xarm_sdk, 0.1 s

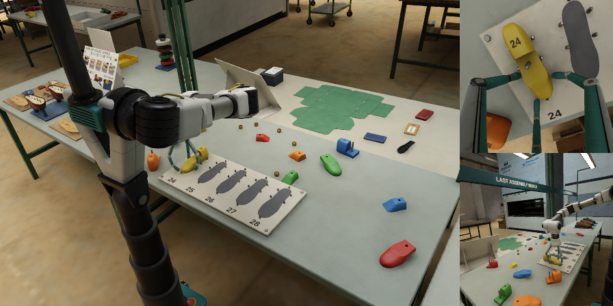R 406 137 26, 0 -1 -100, -86 -51 1, 77, tips 0 -45 200, 40 23 200, -38 23 199. Base. Camera -483 -826 954, 64 52 -57, 57 -82 -10
arm.set_servo_cartesian([405.5, 136.8, 25.8, 179.6, -0.5, -59.1])
arm.set_gripper_position(374)
arm.move_thumb(0.0, -44.6, 199.6)
arm.move_index(39.7, 23.1, 199.5)
arm.move_middle(-37.7, 23.0, 199.4)
base.move(0.0, 0.0, 0.0)

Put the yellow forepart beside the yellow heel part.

arm.set_servo_cartesian([405.6, 137.0, 30.0, 179.6, -0.6, -59.1])
arm.move_thumb(0.0, -44.5, 199.8)
arm.move_index(39.2, 22.0, 199.5)
arm.move_middle(-39.0, 22.8, 199.9)
